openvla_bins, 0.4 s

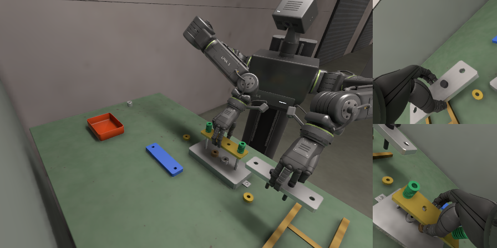R 127 57 682, -7 83 55, -75 32 -58, 43, tips 13 12 105, 21 68 105, 6 68 106, -9 35 47, -18 35 43. L 233 135 482, -7 84 54, 75 -32 58, 43, tips 13 -11 105, 21 -67 106, 6 -67 105, -8 -36 47, -18 -35 42. Camera 1368, 7 -84 -54

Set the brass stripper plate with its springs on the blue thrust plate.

129 121 124 128 128 128 90 128 128 128 128 128 128 128 128 128 128 128 128 128 128 128 128 128 128 128 128 128 89 128 128 128 128 128 128 128 128 128 128 128 128 128 128 128
